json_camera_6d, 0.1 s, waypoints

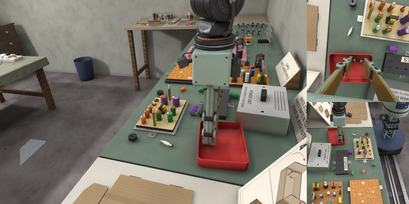R 160 80 624, 9 87 48, 33 -48 81, 47. Camera 417, -9 -87 -48
{"arm": {"position": [0.160, 0.080, 0.624], "rotation": [-0.940, -0.087, 0.331, 0.331, -0.479, 0.813], "gripper": 0.047}}

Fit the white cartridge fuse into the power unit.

{"arm": {"position": [0.159, 0.067, 0.617], "rotation": [-0.939, -0.087, 0.333, 0.333, -0.476, 0.814], "gripper": 0.047}}
